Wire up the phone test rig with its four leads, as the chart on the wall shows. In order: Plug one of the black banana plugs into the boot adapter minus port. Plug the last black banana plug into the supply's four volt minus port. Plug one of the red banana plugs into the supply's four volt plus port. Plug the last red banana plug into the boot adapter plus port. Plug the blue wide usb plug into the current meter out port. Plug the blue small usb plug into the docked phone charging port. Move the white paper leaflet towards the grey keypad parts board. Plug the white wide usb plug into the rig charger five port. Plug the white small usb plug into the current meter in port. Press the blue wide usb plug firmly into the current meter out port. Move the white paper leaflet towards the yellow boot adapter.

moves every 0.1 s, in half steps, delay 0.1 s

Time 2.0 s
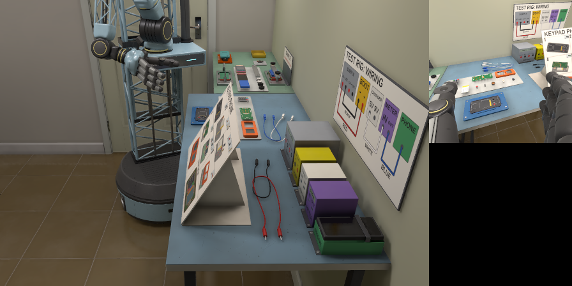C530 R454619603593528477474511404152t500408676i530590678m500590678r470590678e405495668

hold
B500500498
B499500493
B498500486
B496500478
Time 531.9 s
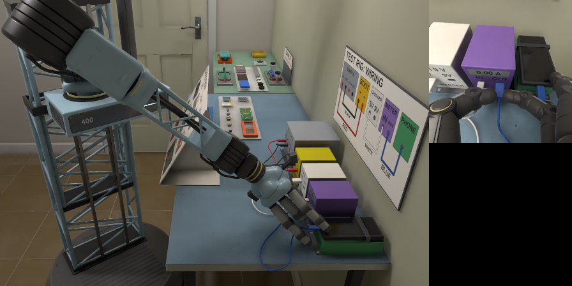C530 R561659439577564503502501400009t500482659i530596676m500514661r470595676e429535410

hold
hold
R500502500
R500500500
R498500500
hold
R496500500
hold
hold
R494502501
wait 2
R496500500t500513492i500502499m500481488r500503499
R498500500t500506495i500513492m500491493r500514492
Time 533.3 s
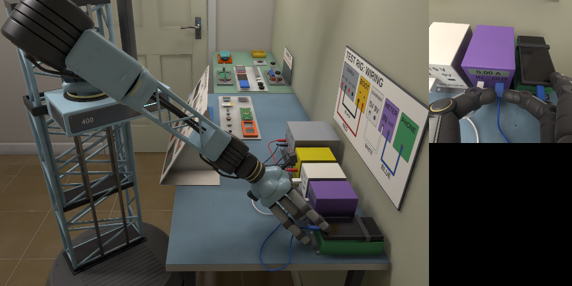C530 R561659438577564502502501400009t500481659i530596676m500513661r470595676e428535410

Rt500499499i500517490m500503498r500517491
Rt500496499i500522485m500507499r500520487
R498498500i500516489m500508499r500518487
Rt500496499i500512491r500513490
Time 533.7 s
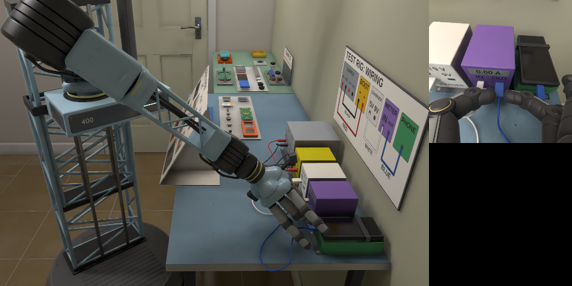C530 R560659438577564503502501400011t500480658i530612667m500515659r470611667e428535410

R500490500t500498499i500507494m500502500r500508493
R498480500
R494470501500500504500t500501500i500502498
R491466505499500508500
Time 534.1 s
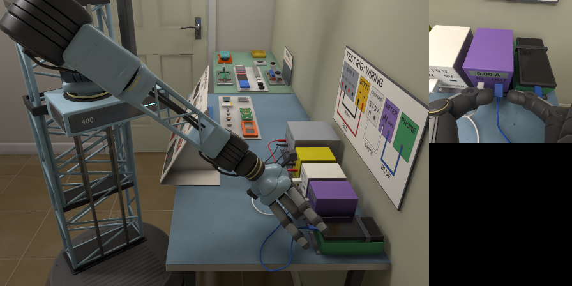C530 R560657438576564503502501400020t500477657i530624657m500521660r470624657e427533410

R486456512501498512500t500500501
R479450520500498518500e522396567
R473452539499498522500t500496500m500504500e536382587
R471464571497498524500t500495500m500505501
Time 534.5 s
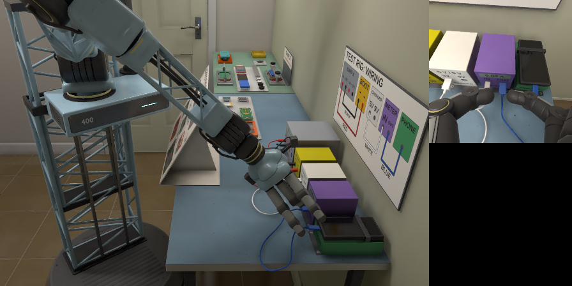C530 R557648441570571503503501400020t500477658i530625657m500520660r470624657e430518419

R471476593497498524500t500495500
R467482603497498524500
R468482597497498522500m500501500e559412626
R471484587497498522500e548428617
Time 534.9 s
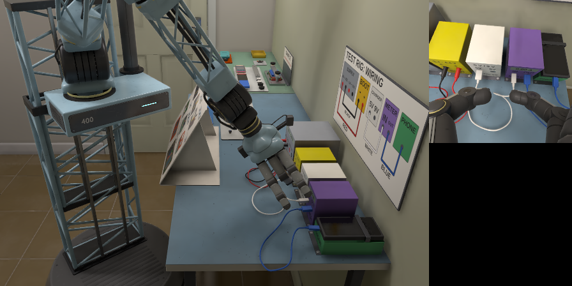C530 R551644456560580503504501400029t500473658i530625657m500525660r470625657e441496441

R475486576498498520500
R480490564498498516500
R486492553499498512500
R491496527
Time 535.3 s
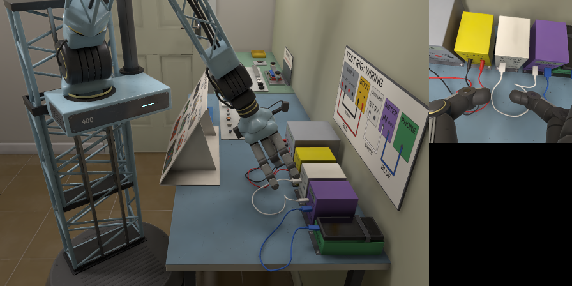C530 R546641472550587502505500400030t500472658i530625657m500525660r470625657e449484461

R495498509
R498500500500500502500
hold
hold
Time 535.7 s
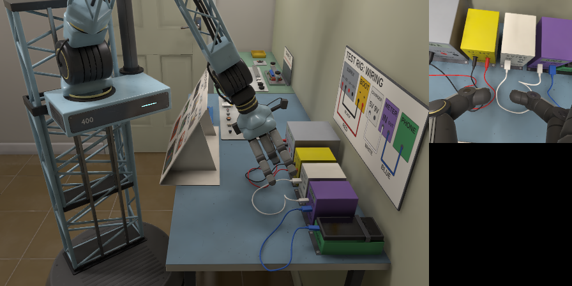C530 R545641475547588502505500400030t500472658i530625657m500525660r470625657e451481468

hold
R495494505498496504500t500497500m500503500
R493486511495492505500t500494500m500507500
R492480519495488507500t500493500
